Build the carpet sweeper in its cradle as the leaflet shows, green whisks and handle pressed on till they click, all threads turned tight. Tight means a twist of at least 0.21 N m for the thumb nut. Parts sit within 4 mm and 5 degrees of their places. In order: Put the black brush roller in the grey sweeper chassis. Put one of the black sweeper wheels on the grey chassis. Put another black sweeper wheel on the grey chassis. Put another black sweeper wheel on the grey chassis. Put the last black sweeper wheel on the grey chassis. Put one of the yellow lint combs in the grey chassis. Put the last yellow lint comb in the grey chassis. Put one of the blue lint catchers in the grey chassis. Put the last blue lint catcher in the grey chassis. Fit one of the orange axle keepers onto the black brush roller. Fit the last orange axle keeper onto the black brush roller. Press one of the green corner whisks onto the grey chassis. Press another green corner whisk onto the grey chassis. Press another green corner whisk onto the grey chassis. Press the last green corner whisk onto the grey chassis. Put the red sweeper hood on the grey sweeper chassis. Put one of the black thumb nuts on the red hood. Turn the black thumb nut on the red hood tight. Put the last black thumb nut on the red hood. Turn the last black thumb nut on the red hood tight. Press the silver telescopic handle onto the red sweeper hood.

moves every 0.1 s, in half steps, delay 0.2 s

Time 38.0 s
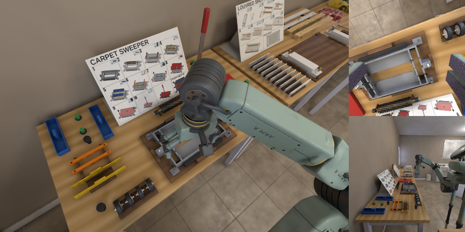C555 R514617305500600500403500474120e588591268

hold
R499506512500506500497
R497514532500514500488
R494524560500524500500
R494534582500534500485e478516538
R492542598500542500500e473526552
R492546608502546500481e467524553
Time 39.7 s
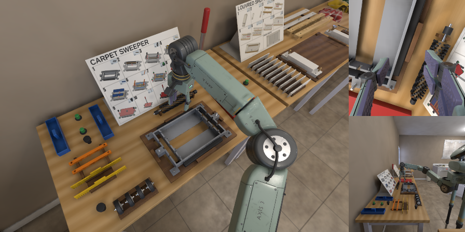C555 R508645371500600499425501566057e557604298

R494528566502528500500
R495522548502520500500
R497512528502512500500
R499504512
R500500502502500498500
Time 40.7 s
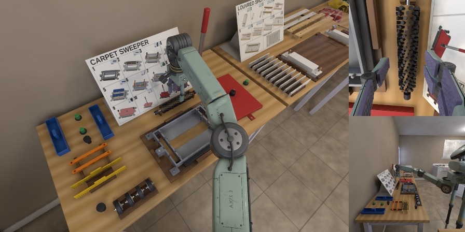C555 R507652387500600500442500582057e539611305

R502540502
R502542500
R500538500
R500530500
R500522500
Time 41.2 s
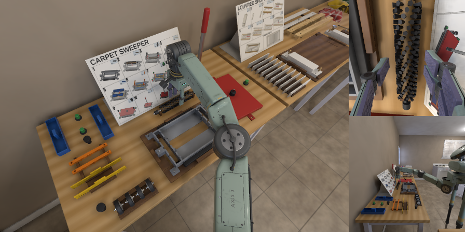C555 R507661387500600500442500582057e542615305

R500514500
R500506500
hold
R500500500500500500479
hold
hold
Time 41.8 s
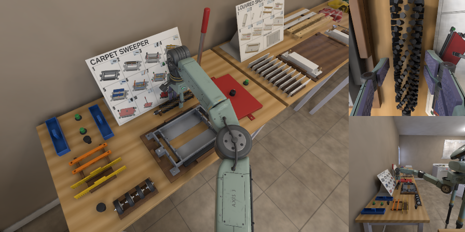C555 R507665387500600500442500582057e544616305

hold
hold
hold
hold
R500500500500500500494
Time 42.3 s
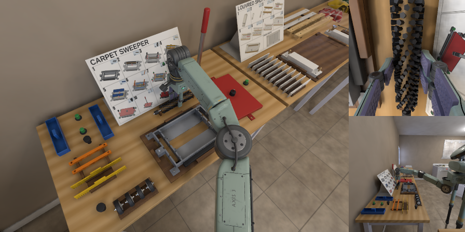C555 R507665387500600500442500582040e544616306

hold
hold
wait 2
R500478500
R503454494
R507432473
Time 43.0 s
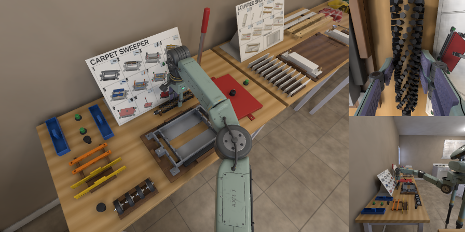C555 R507664387500600500442501582040e543616305

R515428447
R524442420500500502500
R530462398
R533484385e613460435
R534498383e603470434
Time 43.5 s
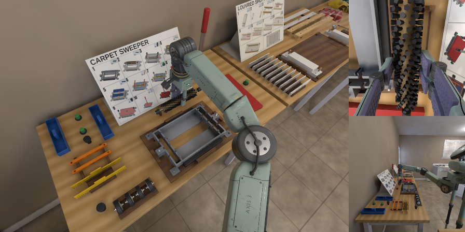C555 R511649372500600501442499582040e560605297

R531510390e592502447
R528518402e581518454
R521530424e560518464
R515536445e543514474
R509534471e525516488
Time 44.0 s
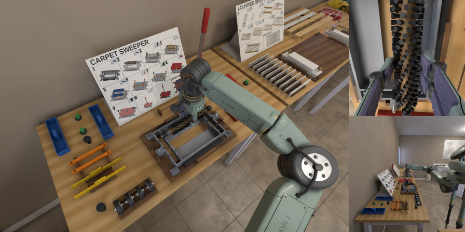C555 R519652346500600501442499582040e583604283

R503528488
R500518498
hold
hold
hold
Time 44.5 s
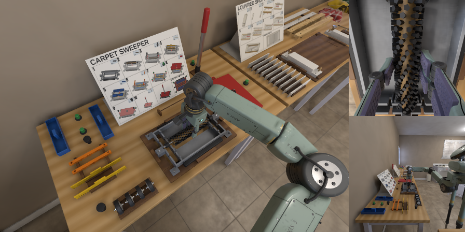C555 R520658342500600500442500582040e586606282

R500500500
hold
R500504500
R500508500
R500510500
R500510500
R500510498
R500510498
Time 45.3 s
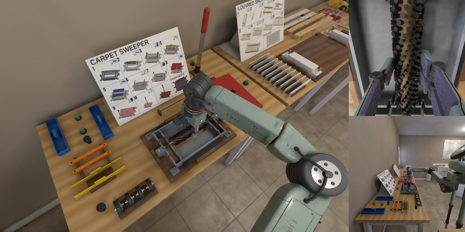C555 R520659342500600500442500582040e586607282

R500510500
R500510500
R500510500
R500510500
hold
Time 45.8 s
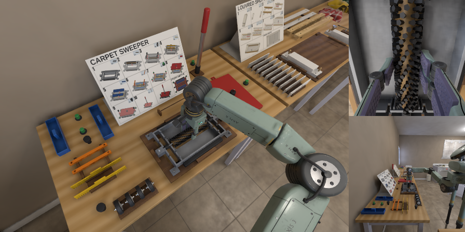C555 R519662342500600500442500582040e587608282

R500502500
R500500500500500500500
hold
hold
R500500500500500500512
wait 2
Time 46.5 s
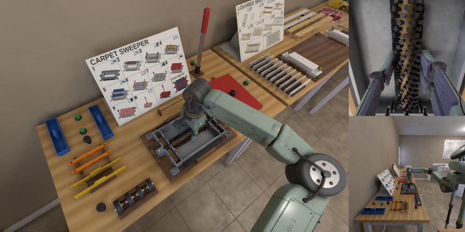C555 R520663342500600500442500582040e587609282

hold
hold
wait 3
R500478500
R496454498500502500497
R482432482500510500500
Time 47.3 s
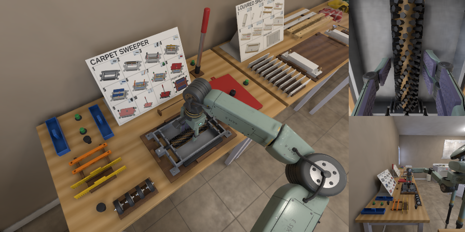C555 R520663342500600500442500582052e587608282

R464428460500520500495
R444444436500536500500e486476499
R430468419500552500496e485492507
R420490412498560500500e483498512
R417496407498564500495e476496518
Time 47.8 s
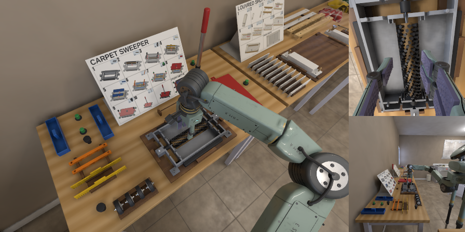C555 R511648333500600501458499591045e584601281

R417500407498564500500e469504527
R417500407500564500495e463500529
R419502408500562502500e455504534
R417500407498564502496e446506539
R420502410498562502500e438502538
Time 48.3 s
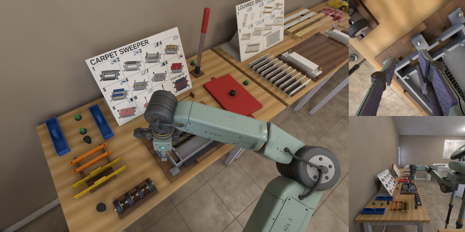C555 R490647309501600501514499599034e575600287

R418502410498562502496e428500537
R418502410500562502500e418502538
R420504414500562500500e410508539
R431508423498554500500e415508532
R440512432498546502500e423514527
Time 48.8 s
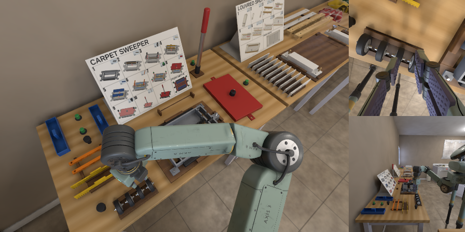C555 R469647285500600501563499577026e555600297

R458516454500528502500e446510517
R474516473500512502500
R489510489
R496504496
hold
